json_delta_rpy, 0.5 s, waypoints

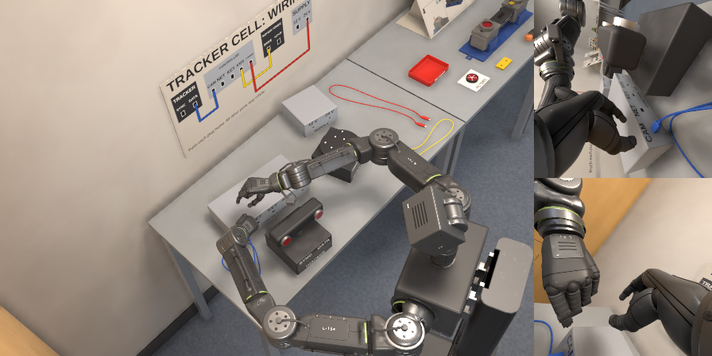R 681 -41 199, 47 37 -80, 72 37 59, 16, tips 12 19 105, 13 60 106, 6 36 62, -8 33 55, -18 33 50. L 657 20 138, 53 -21 -82, 33 94 -3, 15, tips 13 -20 104, 13 -59 105, 6 -36 62, -8 -34 55, -18 -33 50. Base. Camera 12 752 1663, 35 -49 -79, -88 -45 -11

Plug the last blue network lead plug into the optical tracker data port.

{"right": {"position": {"x": -70.2, "y": 55.2, "z": 39.8}, "rotation": {"roll": -16.2, "pitch": -19.3, "yaw": 2.2}, "grip": 0.19, "thumb": {"thumb_x": 0.7, "thumb_y": 1.0, "thumb_z": -0.1}, "index": {"index_x": -0.1, "index_y": 0.1, "index_z": 0.0}, "middle": {"middle_x": 0.0, "middle_y": 0.1, "middle_z": 0.2}, "little": {"little_x": 0.1, "little_y": 0.1, "little_z": 0.0}}, "left": {"position": {"x": -83.8, "y": 86.0, "z": 27.1}, "rotation": {"roll": 1.7, "pitch": 2.6, "yaw": 11.3}, "thumb": {"thumb_x": 0.0, "thumb_y": -0.1, "thumb_z": 0.0}, "index": {"index_x": -0.2, "index_y": -0.2, "index_z": 0.0}, "middle": {"middle_x": 0.0, "middle_y": 0.3, "middle_z": -0.5}, "little": {"little_x": 0.2, "little_y": 0.0, "little_z": 0.1}}}
